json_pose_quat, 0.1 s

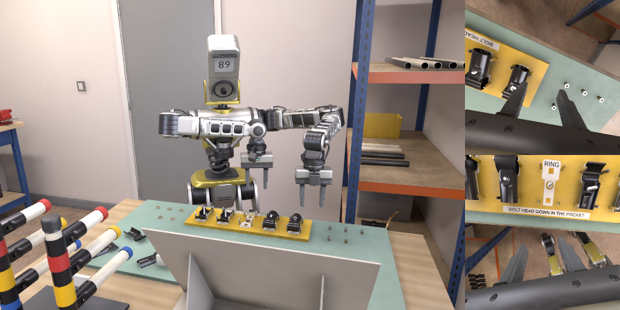R 381 63 119, 0 0 -100, -17 -98 0, 50. L 531 211 103, 0 0 -100, 30 96 0, 50. Base. Camera 1483 -221 582, -94 17 -29, 18 98 -2
{"right": {"position": [0.381, 0.063, 0.119], "rotation": [0.000, 0.996, -0.087, 0.001], "gripper": 0.050}, "left": {"position": [0.531, 0.211, 0.103], "rotation": [0.001, 0.150, 0.989, 0.000], "gripper": 0.050}, "base": [0.000, 0.000, 0.000]}

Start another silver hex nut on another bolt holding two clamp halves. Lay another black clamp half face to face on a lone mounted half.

{"right": {"position": [0.383, 0.060, 0.119]}, "left": {"position": [0.532, 0.213, 0.103], "rotation": [0.001, 0.135, 0.991, 0.000]}, "base": [0.000, 0.000, -0.001]}
